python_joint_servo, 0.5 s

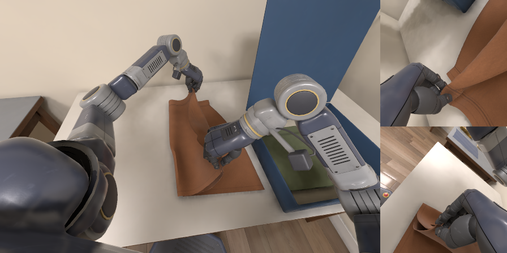R joints 11 68 -55 104 96 -97 -31, 304 46 977, 0 0 -100, -49 87 0, 0, tips 14 35 124, 21 49 125, 3 48 126, -13 47 122, -28 49 109. L joints 37 79 -65 52 80 -75 -57, 658 285 899, 12 24 -96, -49 86 15, 0, tips 20 -46 123, 22 -60 127, 5 -44 124, -12 -47 122, -27 -49 109. Torso joints 499. Base. Head 25 50. Camera 104 34 1356, 58 27 -77, 42 -91 0
right.servo_j([0.197, 1.190, -0.954, 1.809, 1.672, -1.692, -0.540])
right.gripper.move(0.000)
right.move_thumb(0.014, 0.035, 0.124)
right.move_index(0.021, 0.049, 0.125)
right.move_middle(0.003, 0.048, 0.126)
right.move_ring(-0.013, 0.047, 0.122)
right.move_little(-0.028, 0.049, 0.109)
left.servo_j([0.654, 1.373, -1.131, 0.900, 1.404, -1.313, -0.989])
left.gripper.move(0.000)
left.move_thumb(0.020, -0.046, 0.123)
left.move_index(0.022, -0.060, 0.127)
left.move_middle(0.005, -0.044, 0.124)
left.move_ring(-0.012, -0.047, 0.122)
left.move_little(-0.027, -0.049, 0.109)
torso.move(0.499)
base.move(0.000, 0.000, 0.000)
head.move(0.435, 0.874)

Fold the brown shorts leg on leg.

right.servo_j([0.327, 1.091, -1.016, 1.809, 1.639, -1.711, -0.707])
right.move_thumb(0.020, 0.074, 0.103)
right.move_index(0.018, 0.024, 0.112)
right.move_middle(0.005, 0.035, 0.119)
right.move_ring(-0.012, 0.047, 0.121)
left.servo_j([0.607, 1.371, -1.160, 0.862, 1.367, -1.300, -0.966])
left.move_thumb(0.021, -0.082, 0.101)
left.move_index(0.020, -0.033, 0.115)
left.move_middle(0.005, -0.036, 0.118)
